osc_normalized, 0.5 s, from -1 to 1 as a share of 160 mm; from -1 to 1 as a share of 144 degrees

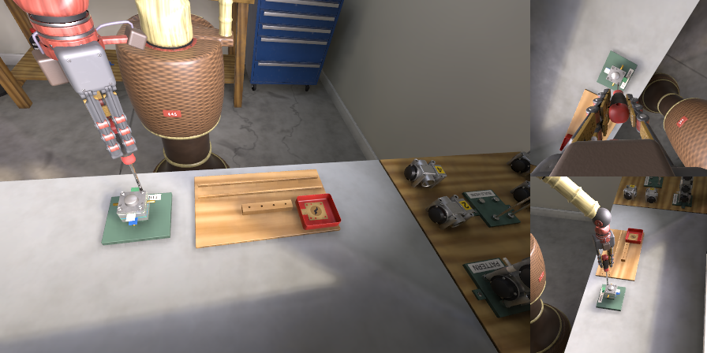R 588 -18 256, 1 1 -100, -83 -56 -1, 31. Camera 952 172 601, -61 17 -77, 12 98 13

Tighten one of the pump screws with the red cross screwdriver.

[0.020, 0.016, -0.001, -0.005, -0.002, 0.445, 0.67]
